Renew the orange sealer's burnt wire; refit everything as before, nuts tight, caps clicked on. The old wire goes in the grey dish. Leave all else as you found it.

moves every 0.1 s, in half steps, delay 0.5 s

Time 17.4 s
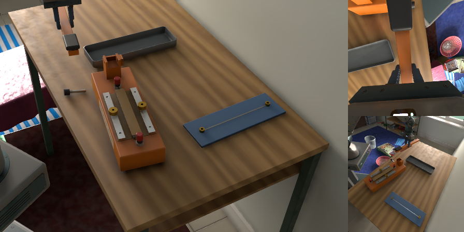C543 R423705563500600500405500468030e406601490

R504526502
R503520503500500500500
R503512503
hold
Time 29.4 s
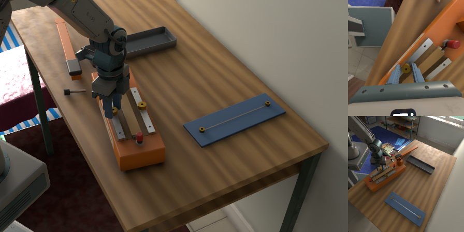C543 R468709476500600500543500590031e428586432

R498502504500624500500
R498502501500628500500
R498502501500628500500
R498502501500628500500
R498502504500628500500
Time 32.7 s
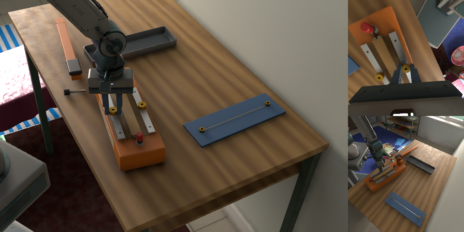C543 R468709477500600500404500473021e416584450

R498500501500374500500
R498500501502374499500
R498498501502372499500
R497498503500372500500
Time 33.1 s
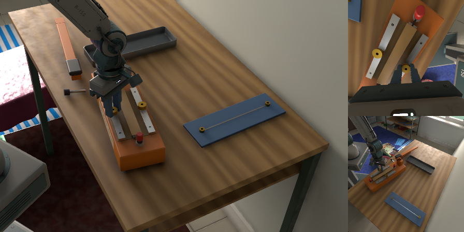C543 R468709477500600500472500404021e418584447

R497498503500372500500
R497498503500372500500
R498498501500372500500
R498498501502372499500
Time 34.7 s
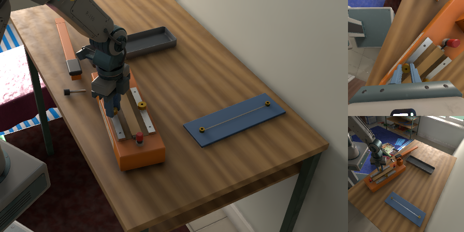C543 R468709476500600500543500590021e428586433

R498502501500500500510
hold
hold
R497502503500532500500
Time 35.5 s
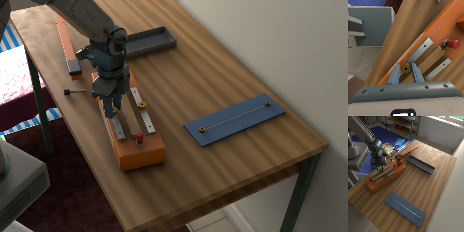C543 R468709476500600500543500590031e428586433

R498502501500628500500
R498502501500628500500
R498502501500628500500
R498502501500626500500
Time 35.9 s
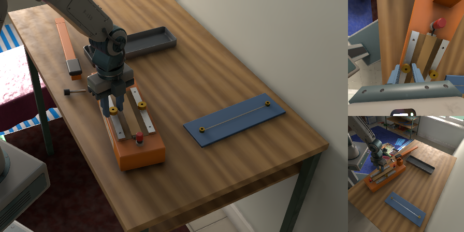C543 R468709477500600500590500543031e425585437

R498502501500626500500
R498502501500628500500
R498502504501628502500e505504509
R498502504501628502500
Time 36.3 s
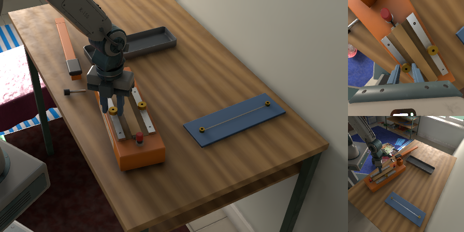C543 R468709477500600500590500456031e421584442

R498502501500628500500
R498502501500628500500
R498502501500628500500
R498502501500628500500
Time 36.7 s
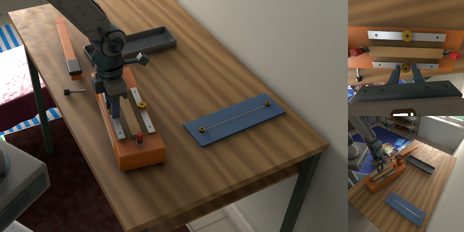C543 R468709477500600500512500401031e419584445

R498502501500628500500
R497502503500626500500
R498502501500626500500
R498502501500614500500
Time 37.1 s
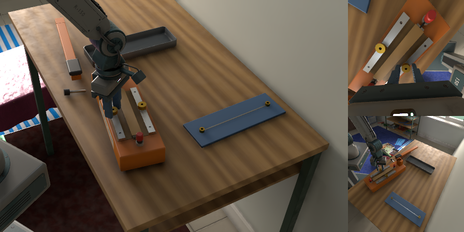C543 R468709477500600500438500421031e417584448

R498502501500592500469e507504508
R497502503500560500500
R498500501
hold
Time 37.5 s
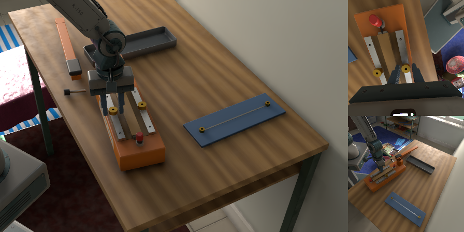C543 R468709477500600500400500498031e415584452

hold
R498500501500468500500
R498500501500422500500
R498500501500386500500
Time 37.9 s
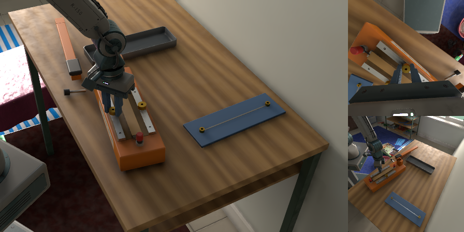C543 R468709477500600500410500543021e414584454

R497500503500374500500
R497500503500372500500
R497500503500372500500
R497500503500372500500
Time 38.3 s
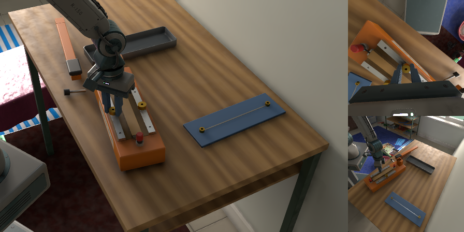C543 R468709477500600500402500521021e415584453

R497500503500372500500
R497498503500372500500
R497498503500372500500
R497498503499372498500
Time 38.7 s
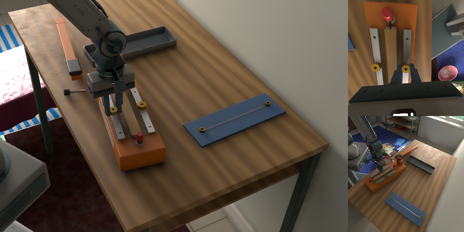C543 R468709477500600500430500429021e417584449

R497498503499372498500
R497498503500372500500e523502472
R497498503500372500500
R497498503500372500500
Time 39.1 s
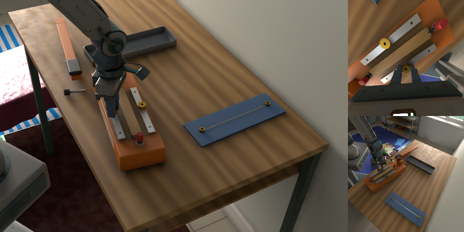C543 R468709477500600500511500401021e419584446

R497498503500374500500
R497498503500372500500
R497496503500372500500
R497496503502372499500
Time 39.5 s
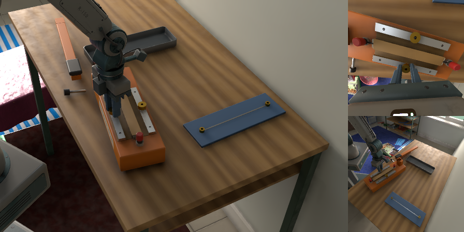C543 R468709477500600500578500438021e421584442

R497496503502374499500
R497496503502386499500
R497496503502408499500
R497496503502440499500
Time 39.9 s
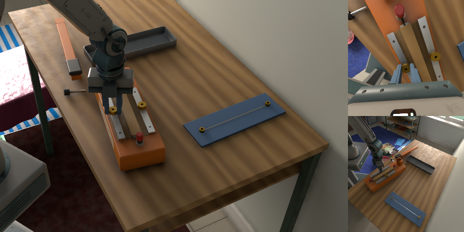C543 R468709477500600500595500532021e424584439

hold
R497496503500494500500
hold
hold
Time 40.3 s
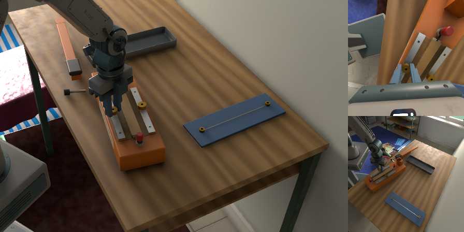C543 R468709476500600500549500587021e426585435

R498502501500500500500
hold
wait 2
R498502501500500500510
hold
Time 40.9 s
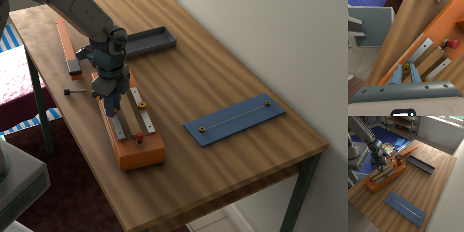C543 R468709476500600500543500590021e427585434

hold
hold
R497502503500506500500
R497502503500546500500
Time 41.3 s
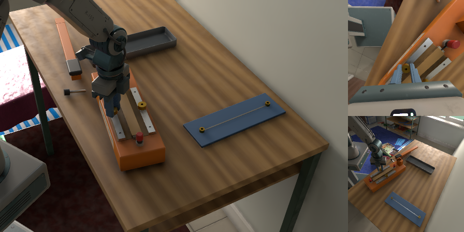C543 R468709476500600500543500590031e427585434

R497500503500592500500
R498500501500620500500
R498502501500628500500
R498502501500628500500
R500502503500628500500
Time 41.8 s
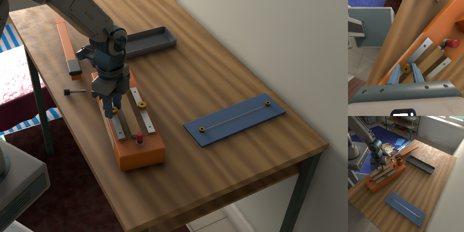C543 R468709476500600500553500585031e426585435

R498502501500628500500
R498502501500628500500
R498502501498628501500
R497502503500628500500
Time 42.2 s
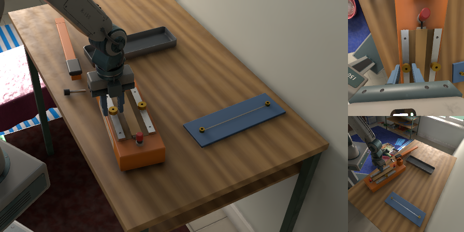C543 R468709476500600500599500515031e423584439

R497502503500626500500
R498502501500626500500
R500502503500628500500e508504509
R498504501500628500500
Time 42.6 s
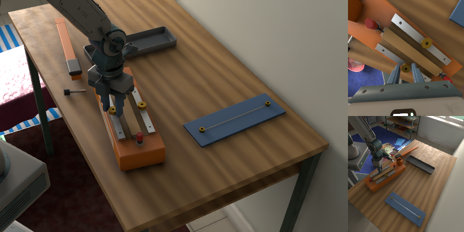C543 R468709476500600500566500425031e420584443

R498502501500628500500
R497502503500628500500
R497502503500628500500
R498502501502628499500
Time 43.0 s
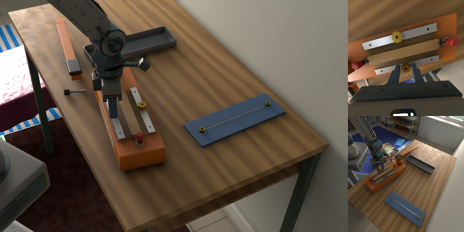C543 R468709477500600500494500400031e418584447

R498502501502628499500
R498502501500624500500
R498502501500606500500
R498500501500584500469
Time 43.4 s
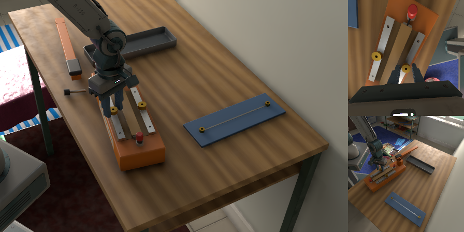C543 R468709477500600500418500442031e416584450

R498500501500550500500
hold
hold
R498500501500494500500
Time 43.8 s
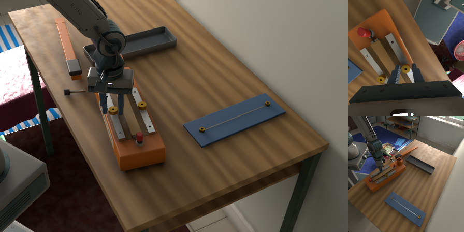C543 R468709477500600500404500530031e414584454

R498500501499454498500
R498500501499408498500
R497500503500380500500
R497500503500374500500
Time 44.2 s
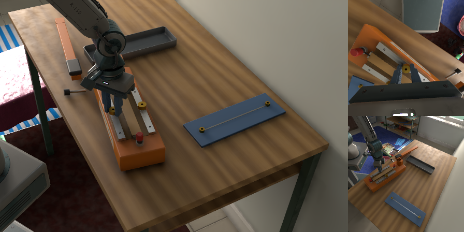C543 R468709476500600500410500543021e413584454

R497500503500372500500
R497500503500372500500
R497500503500372500500
R497500503500372500500e523502475
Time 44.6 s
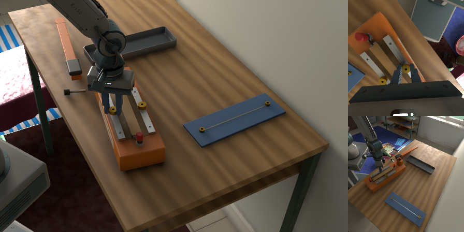C543 R468709476500600500400500493021e415584452

R497500503500372500500
R497498503500372500500
R497498503500372500500
R496498501500372500500
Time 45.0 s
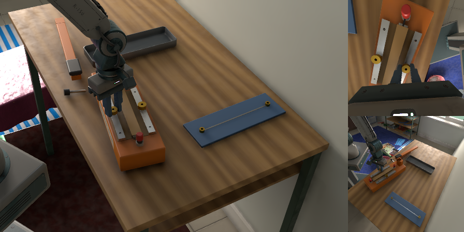C543 R468709476500600500443500418021e417584449

R496498501500372500500
R496498501499372498500
R496498501499372498500
R496498501500372500500
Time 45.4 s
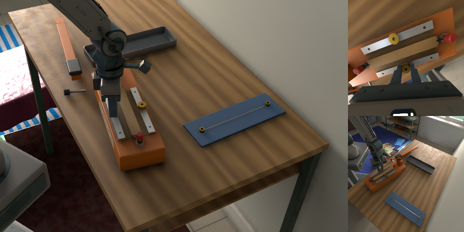C543 R468709477500600500529500404021e419584445

R497498500500372500500
R497498500499372498500
R498496501499374498500e524506469
R498496501500376500500
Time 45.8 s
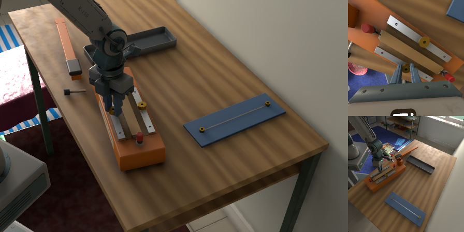C543 R468709477500600500593500463021e421584442

R498496501502392499500
R498496501502416499500
R498496501500452500500
R498496501500480500500
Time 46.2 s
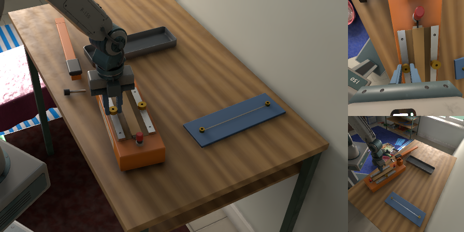C543 R468709477500600500587500549021e424584438

hold
hold
R498502501500500500500
hold
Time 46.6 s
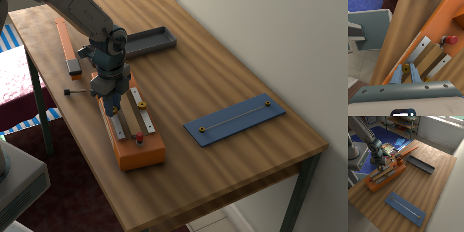C543 R468709477500600500545500590021e426585435

hold
hold
R498502501500500500510
hold
hold
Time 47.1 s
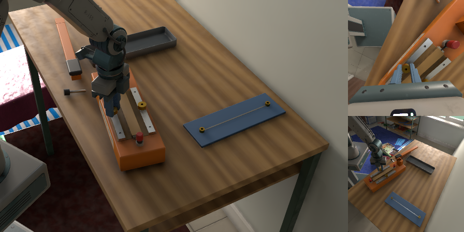C543 R468709477499600500543500590021e426585435

hold
R498502501500502500500
R498502501500538500500
R498502501500584500500
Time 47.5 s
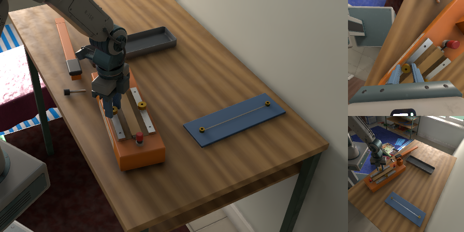C543 R468709476499600500543500590031e426585434

R497502503499616498500
R497500503499626498500
R497502503500628500500
R500502503500628500500
R500502503500628500500
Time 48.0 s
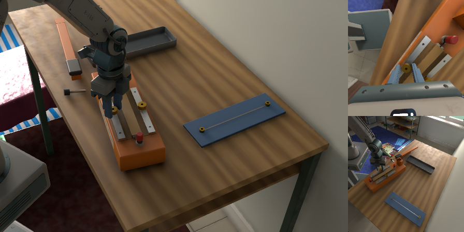C543 R468709476499600500565500576031e425585436

R500502503500628500500
R498502501500628500500
R498502501500628500500
R497502503500628500500
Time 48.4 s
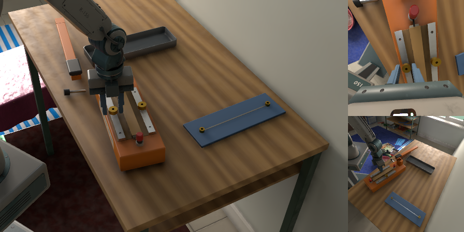C543 R468709477500600500599500487031e422584441

R497502503500628500500
R498502501500626500500e505504509
R498502501500626500500
R498502501500628500500
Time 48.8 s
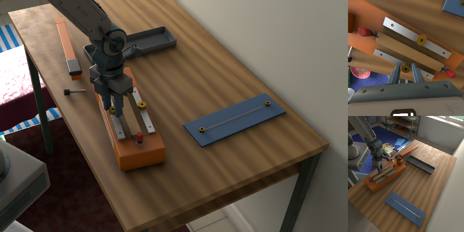C543 R468709477500600500561500420031e419584444

R497502503500628500500
R498502501500628500500
R498502501502628499500
R498502501502628499500
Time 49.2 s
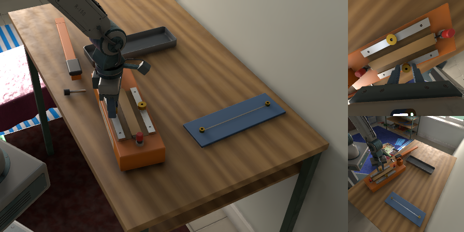C543 R468709476500600500477500403031e417584447

R497502503500626500500
R498502501500612500500
R498502501500590500469
R498500501500556500500
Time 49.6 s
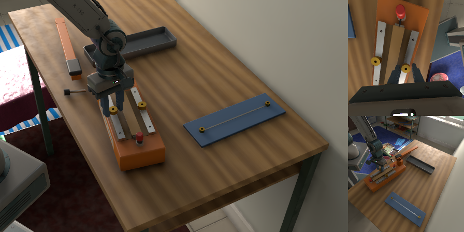C543 R468709477500600500405500468031e415584451

R498500501500524500500
hold
R498500501500498500500
R498500501500464500500
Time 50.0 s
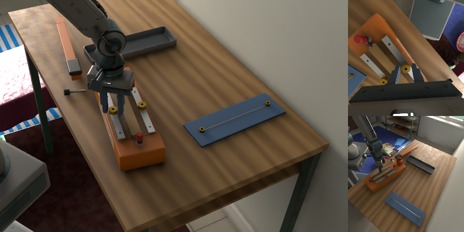C543 R468709477500600500406500534023e413584454

R498500501499416498500
R498500501499382498500
R498500501500374500500e524500476
R498500501500372500500
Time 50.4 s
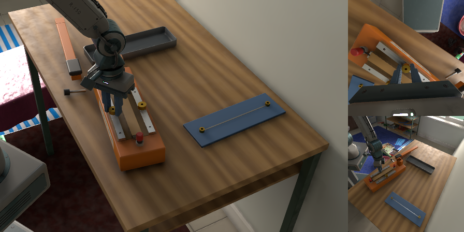C543 R468709477500600500410500543022e413584454

R498500501500372500500
R498500501499372498500
R498500501499372498500
R498498501499372498500
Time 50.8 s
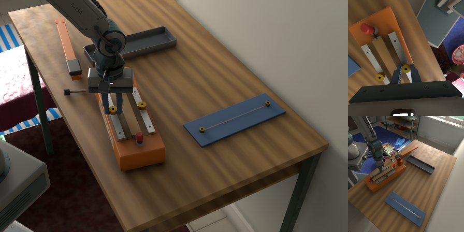C543 R468709477500600500403500475022e415584451

R498498501500372500500
R498498501500372500500
R498498501499372498500
R498498501499372498500
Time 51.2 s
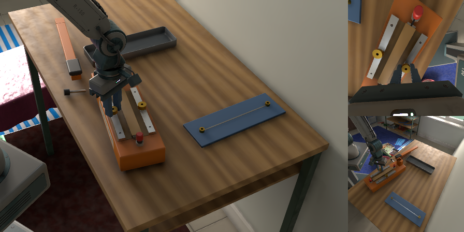C543 R468709477500600500459500409022e417584448

R498498501499374498500
R498498501499374498500
R497498503499372498500e523504472
R497498503499372498500
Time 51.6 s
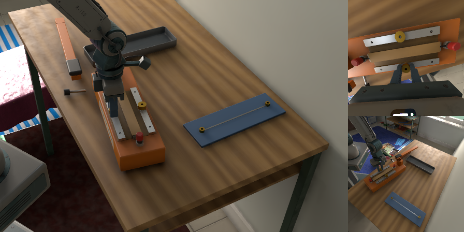C543 R468709477500600500555500417022e419584445

R497496503500372500500
R497496503500372500500
R497496503502372499500
R497496503502388499500
